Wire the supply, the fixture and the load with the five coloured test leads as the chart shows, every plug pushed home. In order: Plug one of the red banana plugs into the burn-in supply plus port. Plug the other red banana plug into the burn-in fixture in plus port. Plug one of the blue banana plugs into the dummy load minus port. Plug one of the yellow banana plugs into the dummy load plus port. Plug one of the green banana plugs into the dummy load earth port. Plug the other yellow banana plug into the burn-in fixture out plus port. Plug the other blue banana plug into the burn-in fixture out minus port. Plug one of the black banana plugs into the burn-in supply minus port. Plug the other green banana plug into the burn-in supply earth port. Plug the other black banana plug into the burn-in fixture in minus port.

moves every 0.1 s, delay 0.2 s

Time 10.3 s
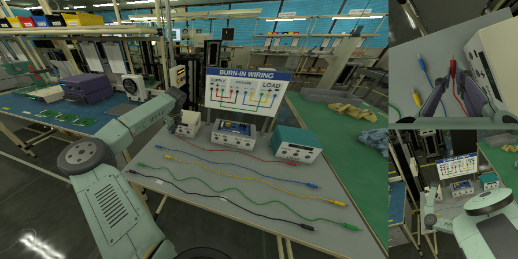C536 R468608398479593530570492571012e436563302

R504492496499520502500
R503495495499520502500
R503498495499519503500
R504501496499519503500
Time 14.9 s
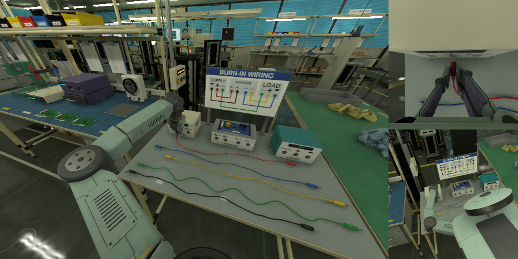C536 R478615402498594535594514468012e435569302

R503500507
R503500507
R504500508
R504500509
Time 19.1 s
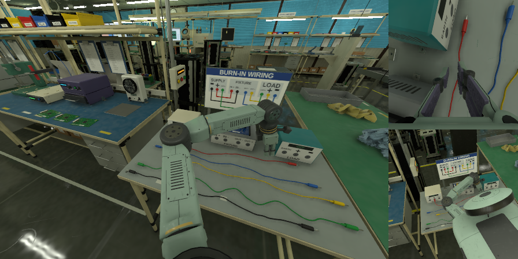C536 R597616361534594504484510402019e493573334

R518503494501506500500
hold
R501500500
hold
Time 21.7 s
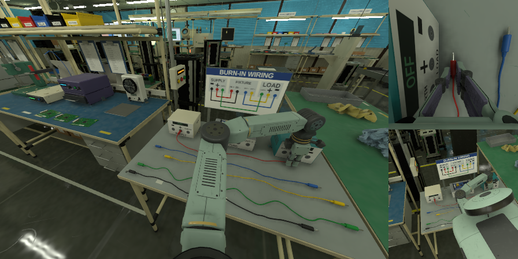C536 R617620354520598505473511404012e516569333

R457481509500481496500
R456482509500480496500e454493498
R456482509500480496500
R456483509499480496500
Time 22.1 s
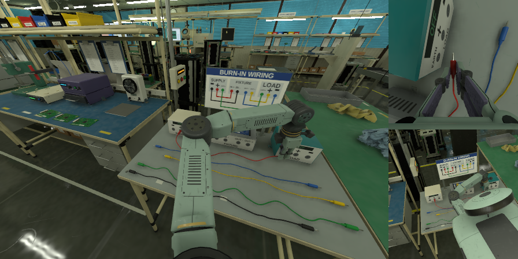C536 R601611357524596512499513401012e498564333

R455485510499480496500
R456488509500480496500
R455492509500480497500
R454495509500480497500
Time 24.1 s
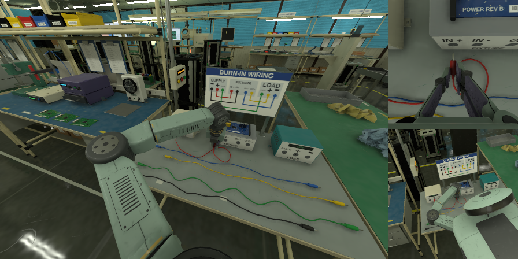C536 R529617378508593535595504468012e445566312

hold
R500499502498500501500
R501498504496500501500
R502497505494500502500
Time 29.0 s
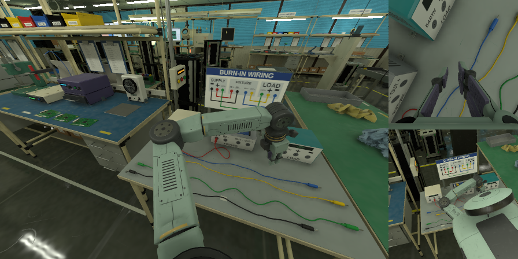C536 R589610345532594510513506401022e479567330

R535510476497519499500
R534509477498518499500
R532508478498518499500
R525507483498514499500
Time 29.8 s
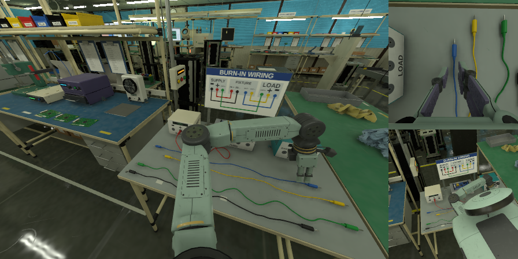C536 R613617329533594489468500405022e504575335

hold
hold
hold
R508502497
R516506495500501501500
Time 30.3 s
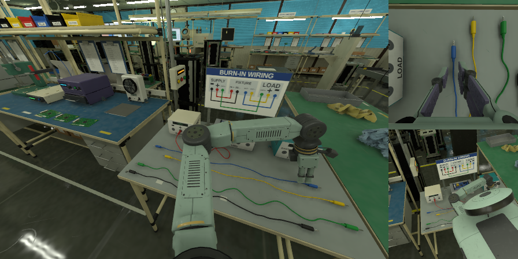C536 R613617329533594489468501405022e503575335

R521510493500501502500
R521512494501500502500
R516513495
R509512497
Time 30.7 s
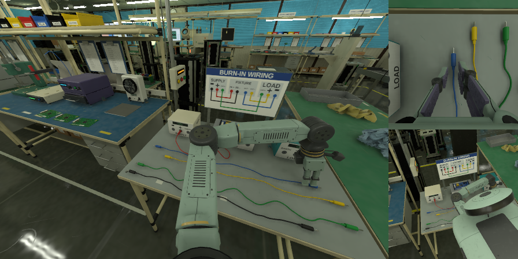C536 R620620327531594489467500405022e512575334

R503507499
R500503500500500500500
R500501500500500500478
hold
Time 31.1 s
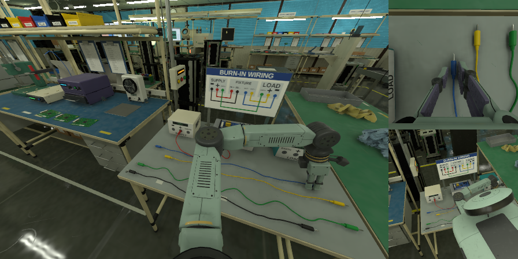C536 R623624326531595490467500405022e514576334

hold
hold
hold
hold
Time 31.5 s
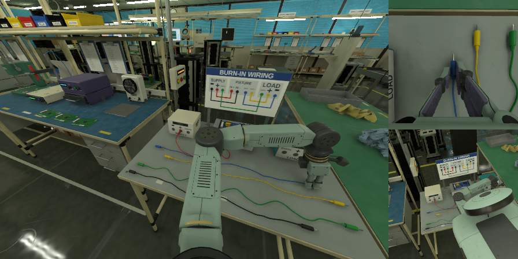C536 R623624326531595490467500405013e514576334

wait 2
R498493501500496500500
R496486502500491500500
R497480504501485499500
R500479504501482499500
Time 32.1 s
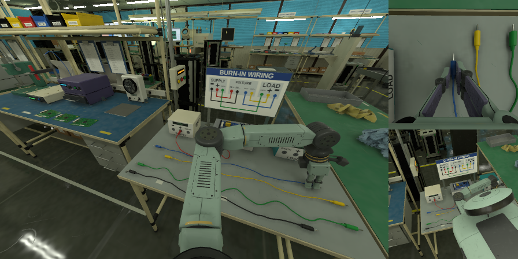C536 R622622326531595491471500404012e513574334

R503479505501481499500
R504480505500480499500
R505481506500479499500
R506481506501480499500
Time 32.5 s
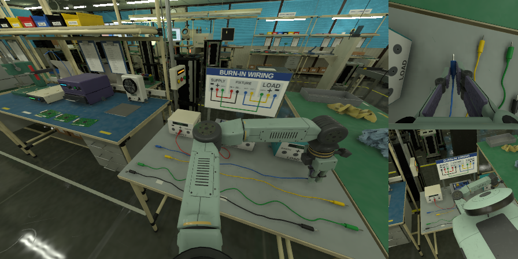C536 R622614328533594500496502400012e512567333

R506483505501480499500
R505486505501480499500
R505490506500479498500
R505493506499479498500
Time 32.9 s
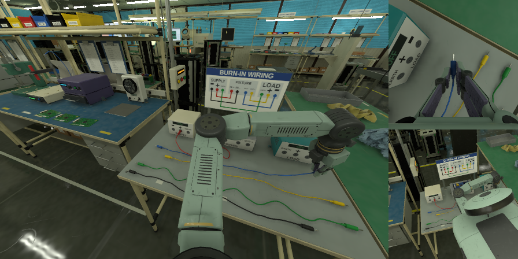C536 R624607330534594509521502402012e514562332

R505496506499480498500
R505499506499480497500
R505503506498480497500
R506507506497480497500e508503499
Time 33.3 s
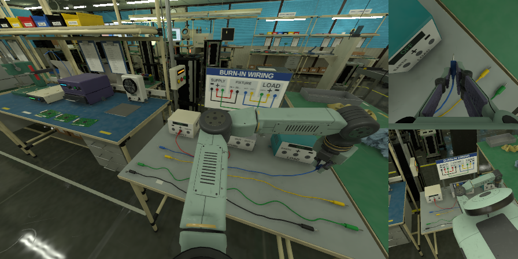C536 R627604333532593519551500414012e518557330

R506511505497481497500e508506500
R505514506497481496500
R505514506497480496500
R506514507497481496500
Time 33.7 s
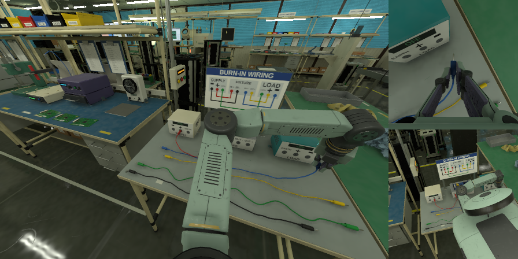C536 R629607335530592524573494432012e521558330

R507514509497481496500
R506514513497481496500
R506510515498485497500
R505506515499490498500
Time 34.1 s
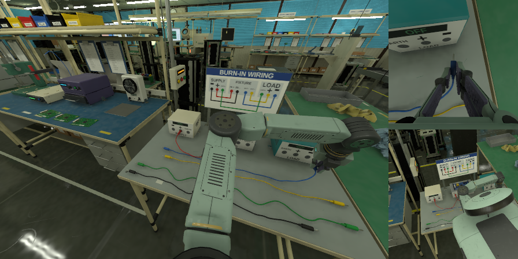C536 R631613338528592527588487455012e525560329

R503503510
R501501503500498499500
hold
hold
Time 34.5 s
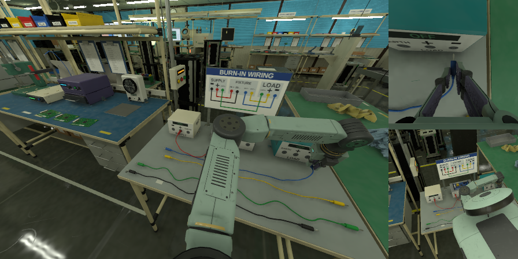C536 R633616343526592529593484467012e526562329

hold
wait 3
R501499502499500501500
R501499503
R502499503499501500500
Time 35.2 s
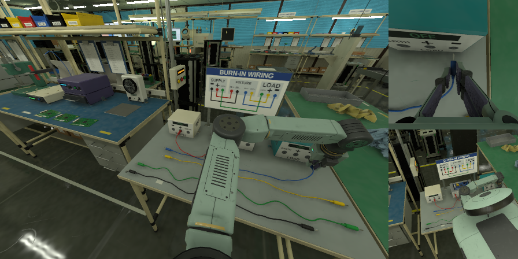C536 R633615343526592529593484467012e527562329

R502499503499501500500
R501499504
R501500504499500500500
R501500505499500500500
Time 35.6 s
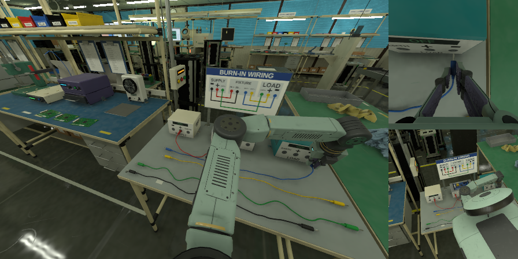C536 R634615345526593527593484467012e527562329

R502500506
R502500506
R502500506
R502500506
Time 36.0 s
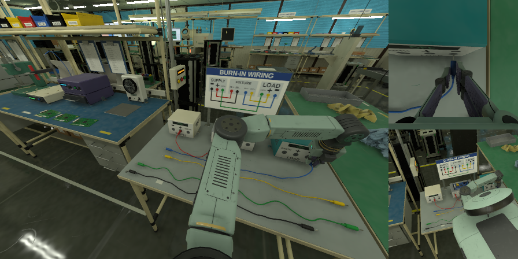C536 R634615347526593526593484467012e528563329

R502500507
R503500508
R503500507
R503500508
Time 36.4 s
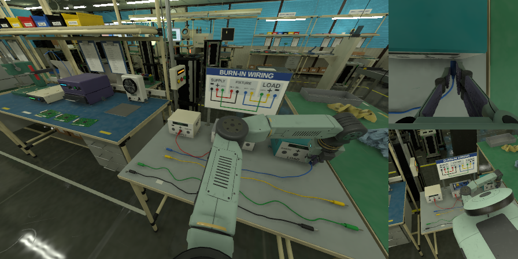C536 R635615349526593526593484467012e529563329

R502500510
R502500510
R500501500500500500500
R499501497501500500500
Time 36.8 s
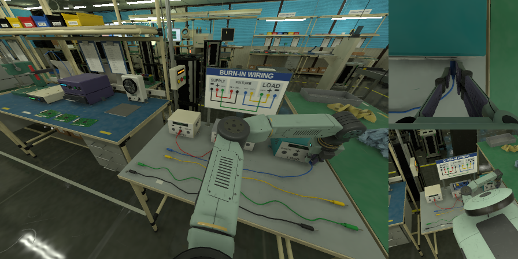C536 R636615350525593525593484467012e530564329

hold
hold
hold
hold
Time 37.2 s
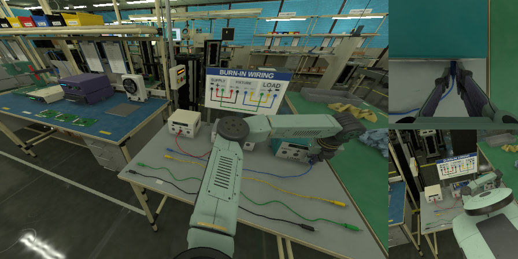C536 R635615350526593526593484467012e530563329

R500500500500500500500
hold
hold
hold
R500500499500500500510
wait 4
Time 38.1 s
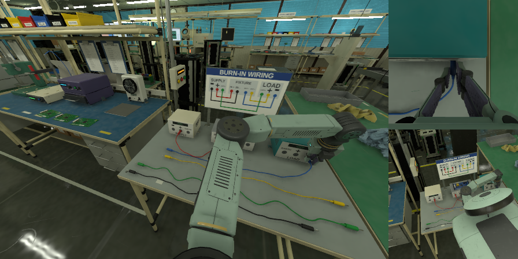C536 R635615350526593526593484467016e530563329

R499495496500501500500
R496487490501503500500
R495484485502507501500
R494488484503513502500
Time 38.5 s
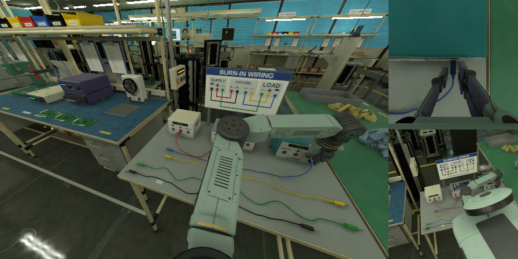C536 R635614349526593526593484466022e528562329

R495493485503517503500
R495495485503518503500
R496495484503518504500
R496496484503519504500
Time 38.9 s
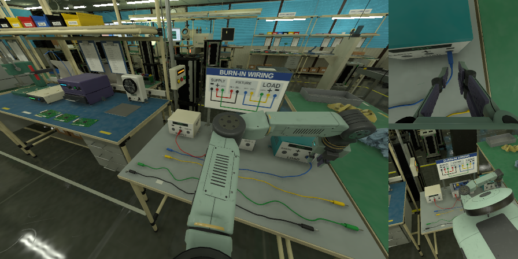C536 R633609342528593525585488448022e525559329

R496497485503519503500
R495498485503519502500
R495499485503518502500
R496500484503519503500
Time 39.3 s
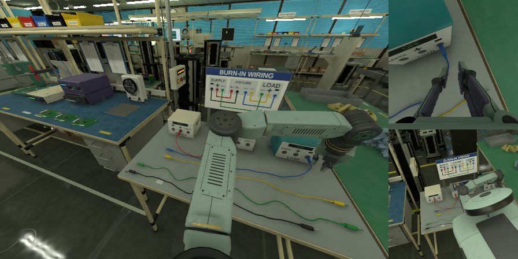C536 R631608337530593522571494430022e523559329

R496501484502519502500
R496502485501519502500
R495503485501519501500
R496504485501519501500
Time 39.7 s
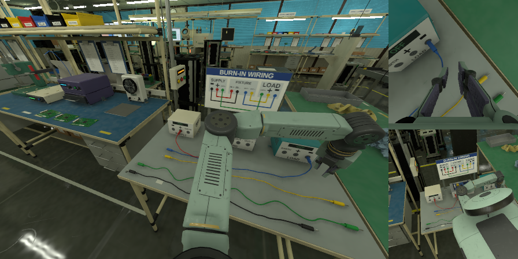C536 R629608329533593517547499412022e519560330

R496506485501519501500
R496507485500519501500
R495508485499519501500
R495508485499519501500
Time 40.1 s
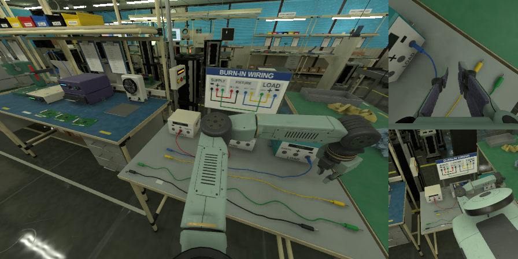C536 R628609324535593510525502403022e518562331

R496509485499519500500
R496509484499519500500
R496509485500519500500
R496509486500518501500
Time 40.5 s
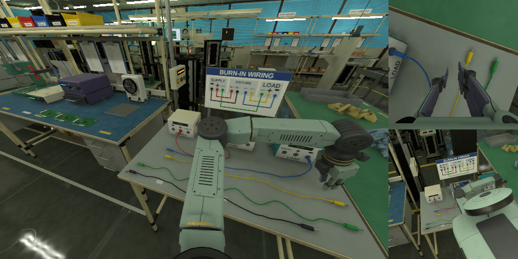C536 R626613317536593499494501400022e515568333

R496508488499515501500
R497506491499511500500
R498503495499507500500
hold
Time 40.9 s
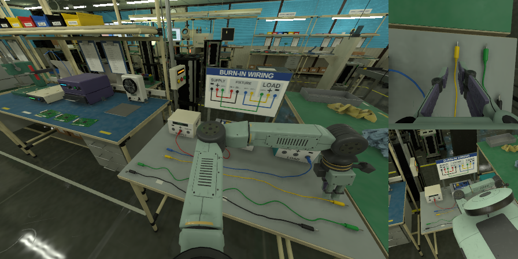C536 R624616311534594490471500404022e515571333

hold
R502501500
R508503498501500501500
R516506496501500502500
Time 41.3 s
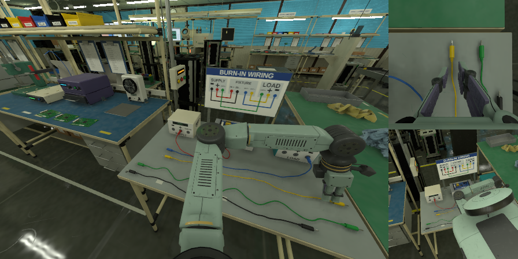C536 R624617311533594488467500406022e515572333

R522509494501500502500
R522512494501500502500
R516513495
R509513498
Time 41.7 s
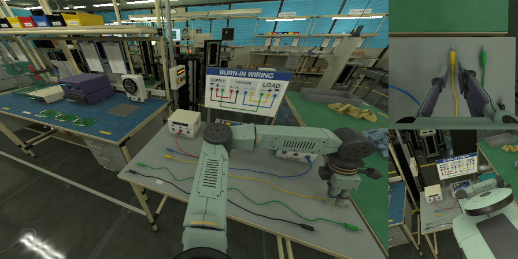C536 R629619309531594489467500406022e522572332

R503508500
hold
R501501499500500500478
hold
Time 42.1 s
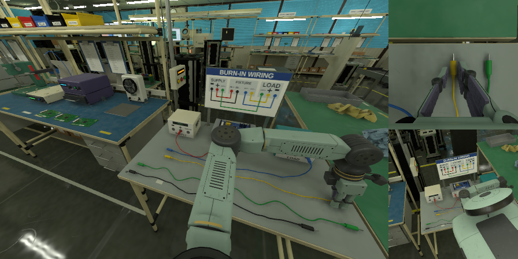C536 R634624308530595489467500406022e527573331

hold
R500501500
hold
hold
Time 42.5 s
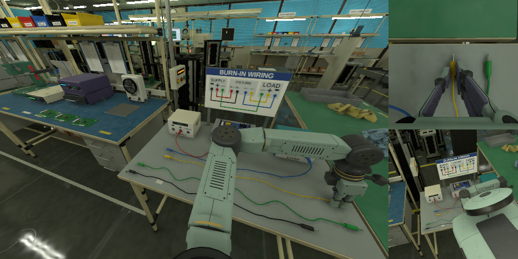C536 R634624308530595489467500406013e527573331

hold
hold
R498494502500495499500
R495486503500490499500
R493479507501486499500
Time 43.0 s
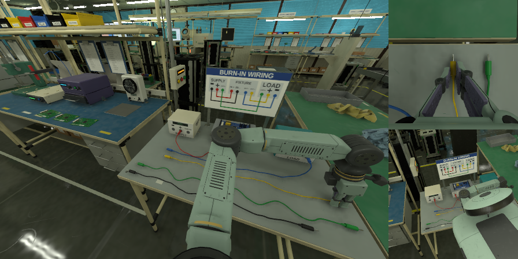C536 R634624308530595489467500406012e527573331

R493478511501483500500
R494479515500480499500
R494480516500479499500e490488500
R493481517501479499500
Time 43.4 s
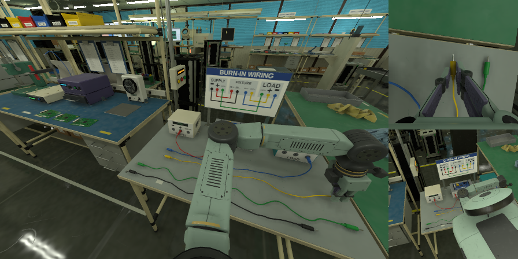C536 R631616311533594497488501401012e523566331

R493481517501480499500
R493483517501480499500
R493486517500480499500
R494490517500480499500
